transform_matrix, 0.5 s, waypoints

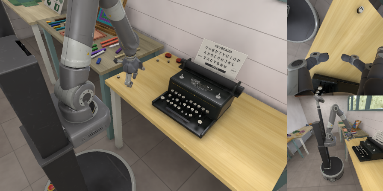R 455 125 69, 13 3 -99, 86 50 13, 35, tips 0 -30 158, 30 125 157, 0 28 160, -30 120 161. Base. Camera -136 -576 784, 52 53 -67, 74 -67 5
matrix: -0.496 0.859 0.125 0.455 0.868 0.496 0.033 0.125 -0.034 0.125 -0.992 0.069; gripper: 0.035; thumb: 0.000 -0.030 0.158; index: 0.030 0.125 0.157; middle: 0.000 0.028 0.160; ring: -0.030 0.120 0.161
base: 0.000 0.000 0.000

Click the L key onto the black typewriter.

matrix: -0.065 0.996 0.055 0.463 0.998 0.065 0.004 0.275 0.001 0.055 -0.998 0.043; thumb: 0.000 -0.031 0.158; index: 0.030 0.124 0.157; ring: -0.030 0.124 0.157
